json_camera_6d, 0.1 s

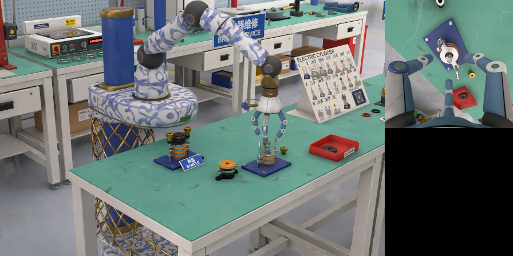R 270 24 1991, 0 94 35, 29 -34 90, 70, tips 0 -43 146, 37 21 146, -38 22 146. Base. Camera 848, 1 -94 -35
{"arm": {"position": [0.270, 0.024, 1.991], "rotation": [-0.957, -0.105, 0.270, 0.289, -0.335, 0.897], "gripper": 0.070, "thumb": [0.000, -0.043, 0.146], "index": [0.037, 0.021, 0.146], "middle": [-0.038, 0.022, 0.146]}, "base": [0.000, 0.000, 0.000]}

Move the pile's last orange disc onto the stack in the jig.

{"arm": {"position": [0.254, 0.012, 1.978], "rotation": [-0.957, -0.106, 0.268, 0.289, -0.337, 0.896], "gripper": 0.072, "thumb": [0.000, -0.044, 0.146], "index": [0.038, 0.022, 0.146], "middle": [-0.037, 0.022, 0.147]}, "base": [0.000, 0.000, 0.000]}
